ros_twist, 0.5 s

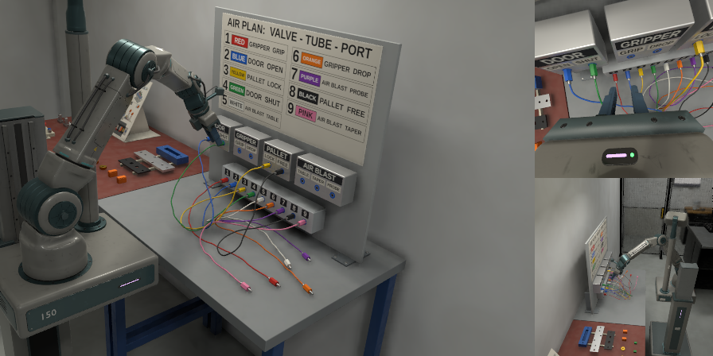R -131 628 1110, 7 50 -86, 99 -13 0, 26. Base. Camera 1134 -387 1686, -65 65 -40, 68 73 8

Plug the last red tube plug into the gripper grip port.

twist: {linear: {x: 0.228, y: -0.068, z: -0.024}, angular: {x: 0.01, y: -0.01, z: -0.69}}
gripper: {position: 0.026}
cmd_vel: {linear: {x: 0.000, y: 0.000}, angular: {z: 0.000}}
